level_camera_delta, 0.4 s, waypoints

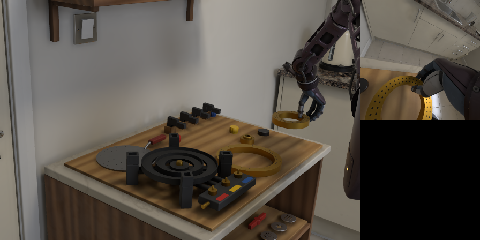R 428 501 1467, -24 97 2, 90 22 38, 14, tips 13 25 105, 17 51 105, 3 51 104, -10 47 102, -23 48 92. Base. Camera 613, 2 34 94, 100 -5 0

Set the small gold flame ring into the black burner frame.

R500491500500500500486t501525490i500487495m500496498r500498499l500501500
